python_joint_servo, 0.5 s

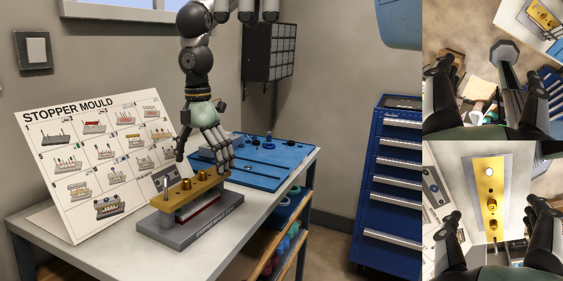R joints 87 18 -111 93 -67 -1 11, 486 -64 135, -6 2 -100, -89 44 6, 120, tips 0 -70 145, 23 68 147, 0 67 147, -23 68 147. L joints 151 50 -126 136 -74 36 -100, 373 242 446, 0 0 -100, 0 -100 0, 126, tips 0 76 145, 23 -74 147, 0 -74 147, -23 -74 147. Torso joints 928. Base. Camera 355 640 418, 15 -94 -31, -99 -15 1
right.servo_j([1.521, 0.318, -1.945, 1.627, -1.174, -0.011, 0.192])
right.gripper.move(0.120)
right.move_thumb(0.000, -0.070, 0.145)
right.move_index(0.023, 0.068, 0.147)
right.move_middle(0.000, 0.067, 0.147)
right.move_ring(-0.023, 0.068, 0.147)
left.servo_j([2.641, 0.865, -2.193, 2.375, -1.287, 0.623, -1.754])
left.gripper.move(0.126)
left.move_thumb(0.000, 0.076, 0.145)
left.move_index(0.023, -0.074, 0.147)
left.move_middle(0.000, -0.074, 0.147)
left.move_ring(-0.023, -0.074, 0.147)
torso.move(0.928)
base.move(0.000, 0.000, 0.000)

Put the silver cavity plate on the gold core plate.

right.servo_j([1.623, 0.559, -1.961, 1.791, -1.194, 0.022, 0.093])
right.gripper.move(0.087)
right.move_thumb(0.000, -0.056, 0.146)
right.move_index(0.023, 0.047, 0.147)
right.move_middle(0.000, 0.047, 0.147)
right.move_ring(-0.023, 0.048, 0.147)
left.servo_j([2.641, 0.864, -2.192, 2.373, -1.287, 0.624, -1.754])
